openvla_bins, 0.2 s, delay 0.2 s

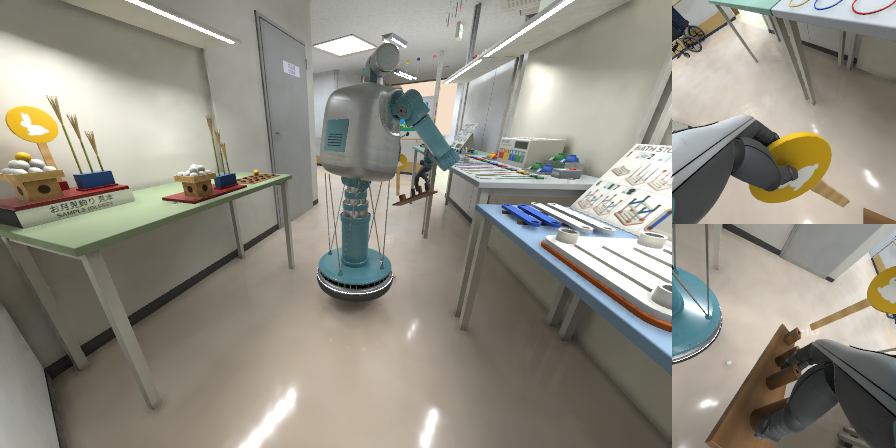R 536 -220 1501, 21 97 8, -37 0 93, 75, tips 15 1 125, 21 92 126, 4 90 126. L 462 -475 1798, 2 100 -3, -27 -3 -96, 3, tips 15 -38 124, 22 -56 125, 4 -56 125. Base. Camera 1036, -1 -93 -37

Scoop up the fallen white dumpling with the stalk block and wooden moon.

123 147 123 117 127 123 161 128 128 128 128 128 128 128 128 128 115 161 132 118 107 123 0 128 128 128 128 128 128 128 128 128 128 128 128
